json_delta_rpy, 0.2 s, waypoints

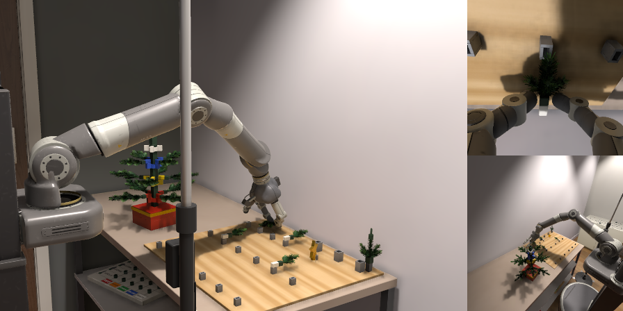R 834 139 804, 38 11 -92, -11 99 8, 19, tips 0 -23 176, 30 125 156, 0 19 178, -30 125 157. Base. Camera -204 -1408 1436, 48 85 -21, 87 -49 1

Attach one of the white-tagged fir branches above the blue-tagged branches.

{"arm": {"position": {"x": 0.8, "y": -0.2, "z": -2.1}, "rotation": {"roll": -0.1, "pitch": -0.1, "yaw": 0.0}, "grip": 0.07, "thumb": {"thumb_x": 0.0, "thumb_y": 4.0, "thumb_z": 0.0}, "index": {"index_x": 0.0, "index_y": -0.9, "index_z": 0.4}, "middle": {"middle_x": 0.0, "middle_y": -5.0, "middle_z": 0.0}, "ring": {"ring_x": 0.0, "ring_y": -0.8, "ring_z": 0.3}}, "base": {"forward": -0.1, "left": 0.0, "turn_left": 0.0}}
